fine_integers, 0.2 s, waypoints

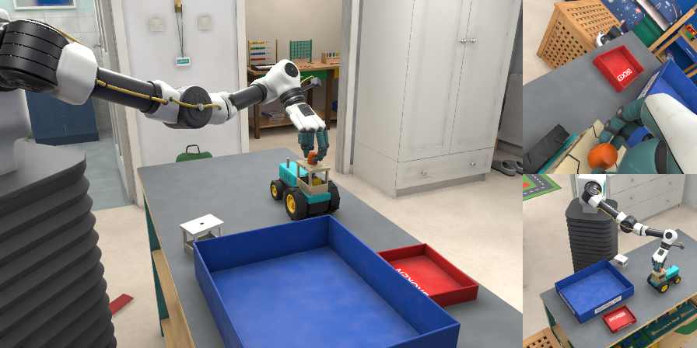R 542 -519 178, 0 0 -100, -50 -86 0, 26, tips 15 27 125, 24 68 125, 6 67 125, -10 41 66, -22 39 59. Base. Camera -520 -858 561, 85 39 -37, 41 -91 -2
54241,-51862,17770,30310,-8175,-4,2596,1509,2658,12475,2352,6759,12526,618,6750,12525,-979,4060,6589,-2158,3910,5913,0,0,0

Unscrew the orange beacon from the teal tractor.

54198,-51752,17590,30318,-8167,-6,1829,1509,3158,12475,2352,6259,12526,618,6250,12525,-981,4063,6605,-2105,3936,5885,-4,24,0
